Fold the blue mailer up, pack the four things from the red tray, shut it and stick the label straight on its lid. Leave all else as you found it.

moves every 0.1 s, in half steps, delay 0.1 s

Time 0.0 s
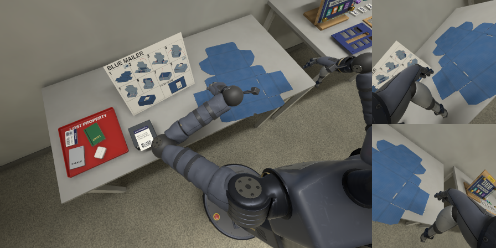C568 R649670383500600500480500598096t515488623i521606624m504606625r487607622l472604602e698666309 L533675353500600500520500402096t515512623i521394624m504394625r487393622l472396602e473654289

hold
B505500501
B518500505
B534500509
B547501513
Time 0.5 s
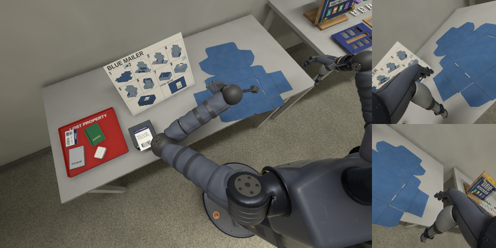C568 R645669392500600501478499598096t515488623i521606624m504606625r487607622l472604602e696666317 L530674360500600501522501402096t515512623i521394624m504394625r487393622l472396602e471654294

B551501515
B547501513
B536500508
B520500504
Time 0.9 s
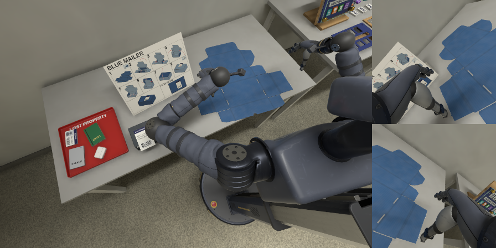C568 R636670412500600499475501597096t515488623i521606624m504606625r487607622l472604602e689666340 L521676377500600499525499403096t515512623i521394624m504394625r487393622l472396602e465654308

hold
hold
hold
hold
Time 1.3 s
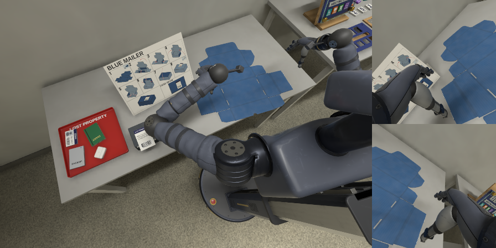C568 R635670412500600500475500597096t515488623i521606624m504606625r487607622l472604602e688666341 L521675376500600500525500403096t515512623i521394624m504394625r487393622l472396602e464654310

hold
hold
hold
hold
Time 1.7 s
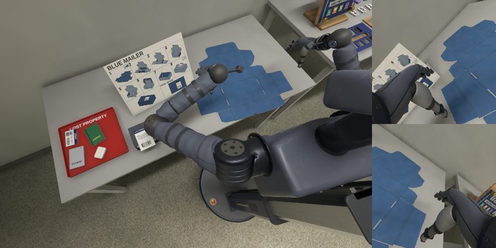C568 R635670413500600500475500597096t515488623i521606624m504606625r487607622l472604602e688666341 L521675377500600500525500403096t515512623i521394624m504394625r487393622l472396602e464654310

Lm500502500
Li498500500m500519499r500511501l500502501
Li496500500m500544485r500542494l502524507
Li495500500m501554462r502563467l506554496
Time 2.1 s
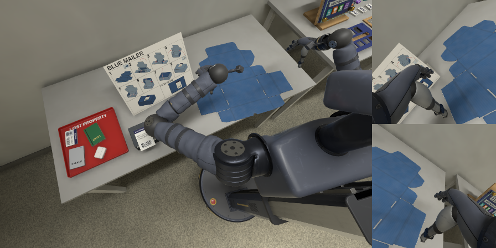C568 R635670413500600500475500597096t515488623i521606624m504606625r487607622l472604602e688666341 L521675377500600500525500403091t515512623i519394624m504418622r487411622l472403606e464654310

Lm502539457r503549448l507560468
Li498500500m502516470l505537455
Lm501504488l501510466
Lm500501494l500500486
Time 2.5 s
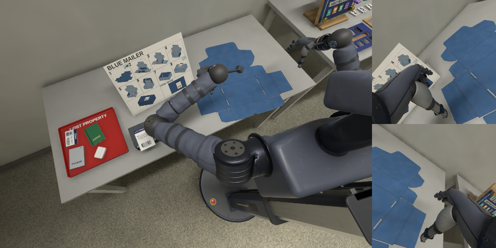C568 R635670413500600500475500597096t515488623i521606624m504606625r487607622l472604602e688666341 L521675377500600500525500403072t515512623i515395624m506456578r490460571l479462564e464654310

Lm500500496r500500498l500498495
Rm500498500 Lm500500497r500499496l500499497
Ri498500500m500481499r500489501l500498501
Ri496500500m500456485r500458494l502476507 Lr500500498
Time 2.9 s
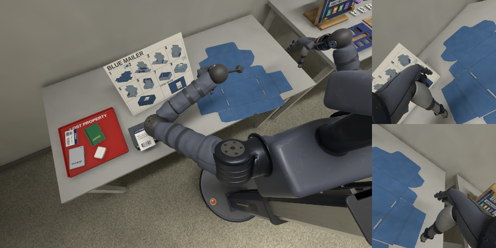C568 R635670413500600500475500597096t515488623i520606624m504593625r487598622l472602604e688666341 L521675377500600500525500403072t515512623i515394624m506456575r490460567l478461560e464654310

Ri495500500m502446462r502437467l506446496 Lr500500499
Rm502461457r503451448l507440468
Ri498500500m502484470r502479458l505463455
Rl501490466
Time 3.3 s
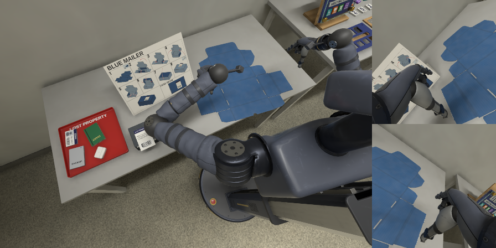C568 R635670413500600500475500597071t515488623i516604624m506544581r490540574l479538576e688666341 L521675377500600500525500403072t515512623i515394624m506456575r490460566l478461560e464654310

Rm500499494
Rt500501500i500499500m500500496r500501495l500501494 Lt500499500i500501500
R496504507500496500500t500509501i500491501m500500497 L500504508500504500500t500491502i500509502
R488512520500490500500t500514501i500488501 L499508523500508500500t500488501i500512501
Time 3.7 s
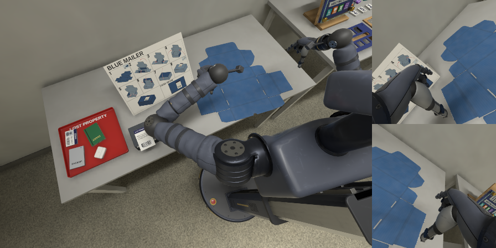C568 R635670413500600500474500596067t515491624i515602625m506544575r490540567l478539560e688666342 L521675378500600500524500403067t515509624i515398625m506456575r490460566l478461560e464654310

R479522533501484501500t500514499i500485495 L501514538501514499500t500486499i500515496
R475528543501480501500t500512493i500486489 L500520552503518500500t500489495i500512492
R472532546501476501500t500513485i500487483 L502524557503522500500t500489489i501513483
R471534547503476503500t501510485i501490488 L503524558503522500500t501489485i501511487
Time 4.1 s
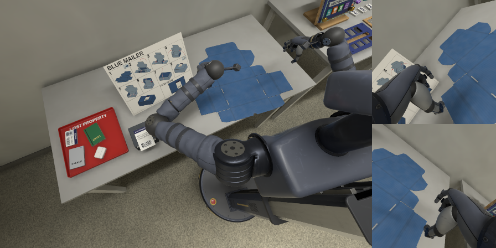C568 R630676422499600500460500592037t516510617i516581613m506544574r490540566l478539560e683667345 L521679388500600501512501401040t515492619i516418616m506456574r490460566l478461560e466655311

R475538543504474502500t500505491i500497494 L500530552504524499500t501490487i500503492
R478546538504472502500i500501500 L500538547504526499500i500502498
R481550532503470503500t500506498i501496499m500500499r500500499l501501499 L499546540503526500500t499501500i500502499
R482554528503470503500t500503499i500498500m500499500r500499500l501500500 L501550535503526500500t500497499i501507498m500500498r500500498l501500498
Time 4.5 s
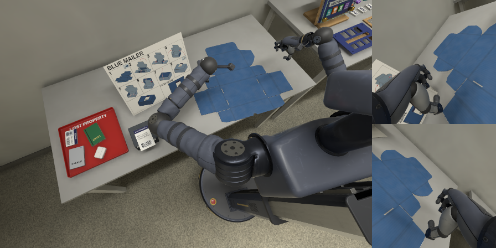C568 R625685430498600502442497582028t516517608i516576608m506544574r490540566l479539560e678669348 L522687398500600502493502400028t516483607i516424607m506456574r490460566l478461560e468656313

R484556527504470502500t501504499i501495498m500500499r500500499l500500499 L501554533504526499500t500499499i500501500m500500499r499500500l501500500
R484558524503470500500t501500499i500501500m500500501r500500501l500500501 L501554533504528499500m500500501
R485558525501470501500 L499554531504528499500m500500501r500500501
R484558527503470503500t500499500 L499552531504526499500
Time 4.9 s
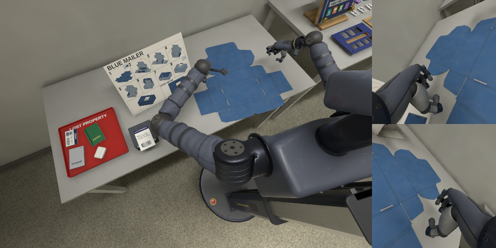C568 R622697436496600502426496567025t517519606i517575607m506544575r490540566l479539560e673670351 L522699405502600504473505404026t517482606i516425607m506456574r490460566l479461560e470659313

R485558525503472503500 L499554531503526500500
R485556525504472502500r500500499 L502554531503526500500
R485556519503476500500l500500499 L502554526503520500500e518506516
R488556514501482501500 L502554517503514500500
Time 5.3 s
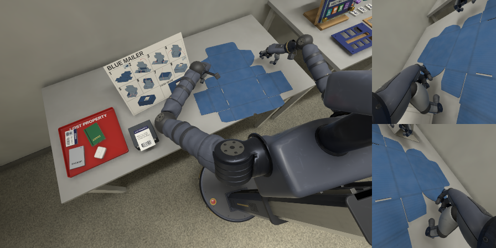C568 R618710441494600503414494550025t517519607i517575607m506544575r490540566l479539560e666670355 L522710412503600505457506410026t516482606i516425607m506456574r490460566l479461560e474661316

R491552505501490501500 L504548510503508500500
R494542500 L506540503
R496530498 L504528502
R499520499 L503520500500500500500
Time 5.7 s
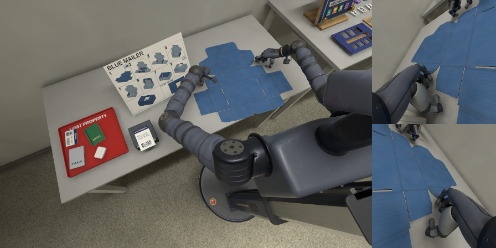C568 R617719442493600503412493547025t517519607i517575607m506544575r490540566l478539559e662671356 L523719413503600506453507412026t516482606i516425607m506456574r490460566l479461560e477664317

R499510499 L500510500
hold
L500508500
hold
hold
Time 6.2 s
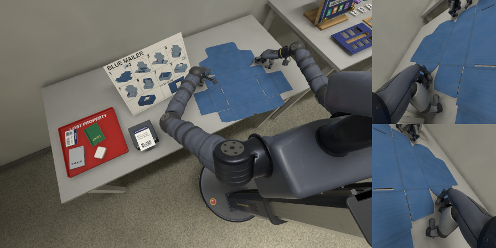C568 R617720442494600504412493546025t516519606i517575607m506544575r490540566l478539559e661672356 L523720413503600507453507412026t516481606i516425607m506456574r490460566l479461560e478664317

R494506500t501499501 L504506502t501500501
R484504498 L510504504
R480502497 L513502505
R486504497 L513502505
R492500497 L508500503
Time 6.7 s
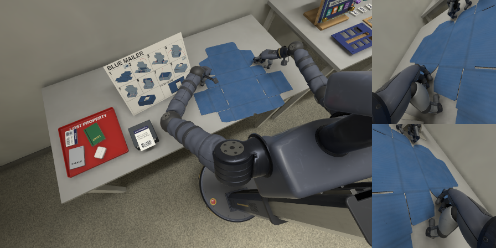C568 R614719442494600504412493546026t516518607i517575607m506544575r490540566l478539559e661672356 L525719414503600506453507412026t516481606i516425607m506456574r490460566l479461560e479664318

R494496497 L507496502
R496490498t502500500 L504490502t502500500
R496484498 L504484502
R493478498t503501499 L507476502
